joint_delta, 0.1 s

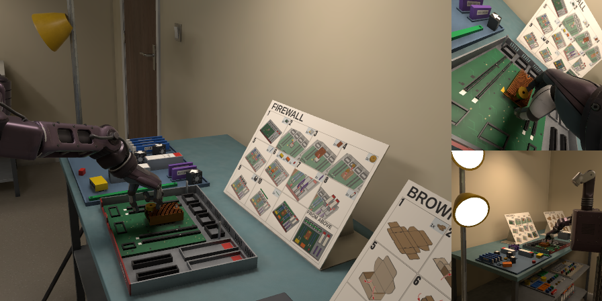R joints 83 122 -103 129 51 -46 52, 267 -469 60, -1 0 -100, 88 -48 -1, 24, tips 13 15 104, 12 66 105, 5 36 62, -8 33 55, -18 33 50. Torso joints 648. Base. Camera -354 -1190 554, 74 58 -34, 63 -78 4

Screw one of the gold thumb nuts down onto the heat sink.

R496513499507500505496498t500500500i500496500m500500500r500500500l500500500 B500500500
